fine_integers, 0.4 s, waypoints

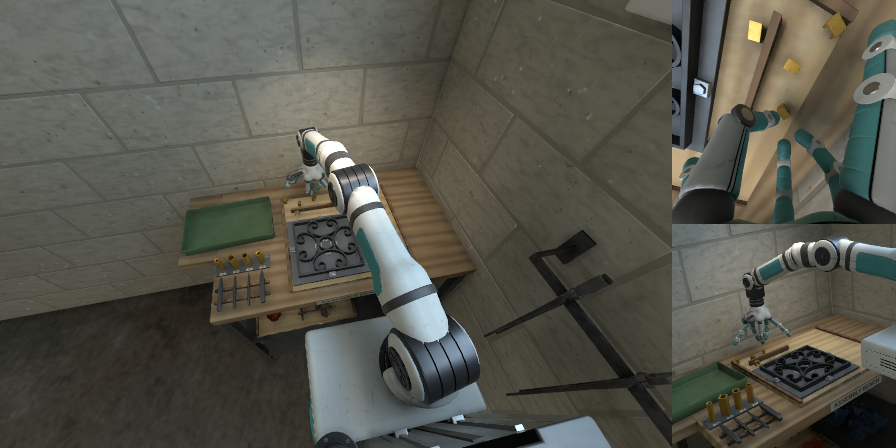R 789 130 80, 0 0 -100, 88 -48 0, 28, tips 0 -22 147, 112 -36 130, 13 18 147, -13 18 147, -113 -36 129. Base. Camera 17 174 854, 59 -11 -80, -18 -98 0
78883,13013,8036,-27025,-15966,6,2809,0,-2209,14672,11232,-3642,12955,1318,1762,14664,-1286,1790,14670,-11260,-3639,12906,0,0,0

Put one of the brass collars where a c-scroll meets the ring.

78963,13033,3554,-27024,-15963,15,2790,0,-2164,14722,11248,-3652,12937,1333,1765,14661,-1261,1790,14686,-11269,-3634,12897,4,1,0
